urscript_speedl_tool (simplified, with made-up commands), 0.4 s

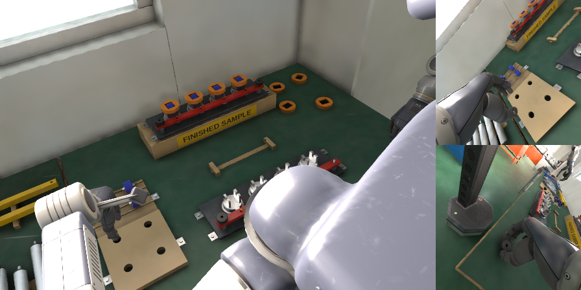R 493 740 753, 0 100 0, -77 0 -64, 23, tips 15 27 125, 24 65 126, 6 65 126, -11 40 66, -21 39 60. L -272 607 427, 0 100 0, 25 0 -97, 33, tips 16 -23 124, 23 -71 125, 6 -71 125, -10 -40 66, -21 -39 60. Base. Camera 760, -6 68 73, 100 8 0

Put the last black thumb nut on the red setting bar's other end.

right: speedl(in_tool([-0.007, 0.014, -0.073, 0.00, 0.00, -0.13]), a=5)
right: rq_move(239)
right: set_thumb([0.002, 0.026, -0.009])
right: set_index([-0.002, -0.007, -0.005])
right: set_middle([0.000, -0.010, -0.007])
right: set_ring([0.003, 0.000, -0.008])
right: set_little([0.002, 0.000, -0.007])
left: speedl(in_tool([0.000, 0.000, 0.000, 0.00, 0.00, 0.00]), a=5)
left: rq_move(166)
left: set_thumb([0.000, 0.000, 0.000])
left: set_index([0.000, 0.000, 0.000])
left: set_middle([0.000, 0.000, 0.000])
left: set_ring([0.000, 0.000, 0.000])
left: set_little([0.000, 0.000, 0.000])
set_base([0.000, 0.000, 0.000])
